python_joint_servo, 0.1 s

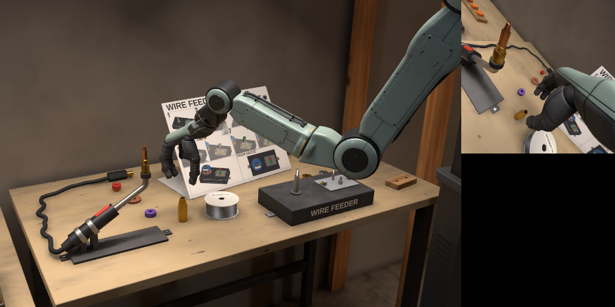R joints -53 20 92 -10 -76 15, 471 491 137, 0 0 -100, 80 61 0, 55, tips 20 19 149, 31 94 150, 8 94 150, -13 48 80. Torso joints 729. Base. Camera -801 703 675, 91 -24 -35, -25 -97 2
arm.servo_j([-0.922, 0.347, 1.608, -0.168, -1.332, 0.257])
arm.gripper.move(0.055)
arm.move_thumb(0.020, 0.019, 0.149)
arm.move_index(0.031, 0.094, 0.150)
arm.move_middle(0.008, 0.094, 0.150)
arm.move_ring(-0.013, 0.048, 0.080)
torso.move(0.729)
base.move(0.000, 0.000, 0.000)

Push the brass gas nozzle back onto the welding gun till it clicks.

arm.servo_j([-0.924, 0.332, 1.567, -0.176, -1.274, 0.273])
arm.move_index(0.031, 0.093, 0.150)
arm.move_middle(0.008, 0.095, 0.150)
base.move(0.000, 0.000, -0.001)
